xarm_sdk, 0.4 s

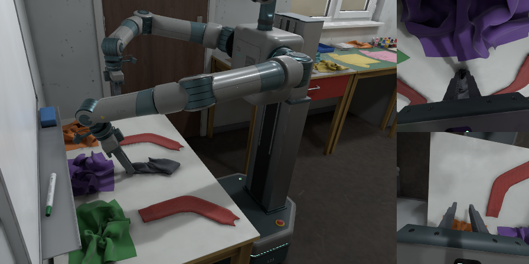R 642 -198 883, 0 0 -100, -1 100 0, 38. L 682 162 801, -42 3 -91, -6 -100 0, 21. Base. Camera 866 1065 1469, -39 -78 -49, -91 42 5
right.set_servo_cartesian([641.5, -198.0, 883.4, 179.7, -0.1, -179.3])
right.set_gripper_position(252)
left.set_servo_cartesian([682.0, 162.2, 800.8, -179.9, 24.9, -3.3])
left.set_gripper_position(136)
base.move(0.0, 0.0, 0.0)

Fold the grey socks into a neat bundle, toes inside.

right.set_servo_cartesian([641.5, -198.0, 883.3, 179.7, -0.1, -179.2])
left.set_servo_cartesian([682.7, 161.6, 800.8, -179.8, 24.8, -3.3])
left.set_gripper_position(305)
base.move(-0.2, -0.1, 0.0)
